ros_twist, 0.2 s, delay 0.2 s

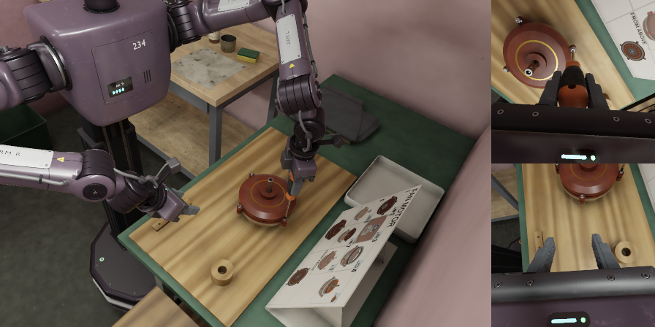R 419 -56 211, 0 67 -74, 100 0 -1, 52. L 565 179 229, 0 1 -100, 80 -60 0, 33. Base. Camera 865 -371 924, -45 53 -72, 70 71 8

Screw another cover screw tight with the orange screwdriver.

right_twist: {linear: {x: 0.000, y: 0.000, z: 0.000}, angular: {x: 0.00, y: 0.00, z: 0.00}}
right_gripper: {position: 0.052}
left_twist: {linear: {x: -0.006, y: 0.004, z: 0.000}, angular: {x: -0.02, y: -0.03, z: -1.98}}
left_gripper: {position: 0.023}
cmd_vel: {linear: {x: 0.000, y: 0.000}, angular: {z: 0.00}}
